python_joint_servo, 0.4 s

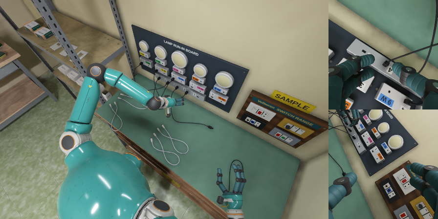R joints 50 130 -87 131 68 66 44, 380 -367 259, 80 60 7, 26 -46 85, 79, tips 0 -48 146, 12 47 147, -12 48 147. L joints 135 50 -113 112 55 -54 47, 595 45 199, 72 -12 -68, -26 86 -43, 25, tips 0 22 145, 12 -21 146, -12 -21 146. Torso joints 435. Base. Camera 104 -300 1024, 40 38 -83, 61 -79 -7
right.servo_j([0.871, 2.272, -1.515, 2.289, 1.185, 1.145, 0.769])
right.gripper.move(0.079)
right.move_thumb(0.000, -0.048, 0.146)
right.move_index(0.012, 0.047, 0.147)
right.move_middle(-0.012, 0.048, 0.147)
left.servo_j([2.358, 0.872, -1.973, 1.959, 0.960, -0.938, 0.819])
left.gripper.move(0.025)
left.move_thumb(0.000, 0.022, 0.145)
left.move_index(0.012, -0.021, 0.146)
left.move_middle(-0.012, -0.021, 0.146)
torso.move(0.435)
base.move(0.000, 0.000, 0.000)

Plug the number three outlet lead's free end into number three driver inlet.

right.servo_j([0.870, 2.273, -1.515, 2.289, 1.185, 1.145, 0.769])
right.gripper.move(0.080)
right.move_index(0.012, 0.048, 0.147)
right.move_middle(-0.012, 0.047, 0.146)
left.servo_j([2.313, 0.795, -1.971, 1.799, 1.106, -0.629, 0.507])
left.move_thumb(0.000, 0.021, 0.144)
